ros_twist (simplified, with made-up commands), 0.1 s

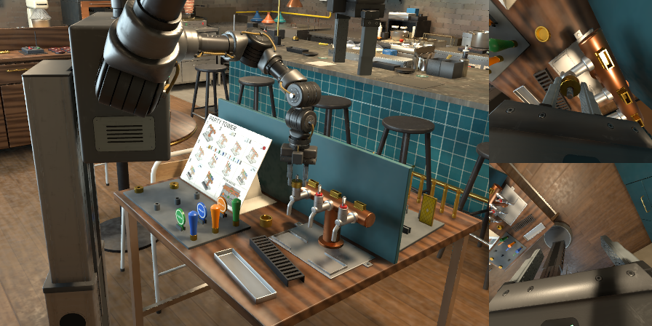R 436 -340 690, 0 0 -100, 0 -100 0, 110. L 529 271 204, 0 0 -100, 93 -36 0, 35. Base. Camera 140 -1113 817, 14 92 -36, 99 -15 2

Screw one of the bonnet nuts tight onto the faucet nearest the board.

right_twist: {linear: {x: 0.000, y: 0.000, z: 0.000}, angular: {x: 0.00, y: 0.00, z: 0.00}}
right_gripper: {position: 0.110}
left_twist: {linear: {x: 0.004, y: -0.001, z: -0.001}, angular: {x: 0.00, y: 0.00, z: -2.20}}
left_gripper: {position: 0.023}
cmd_vel: {linear: {x: 0.000, y: 0.000}, angular: {z: 0.00}}
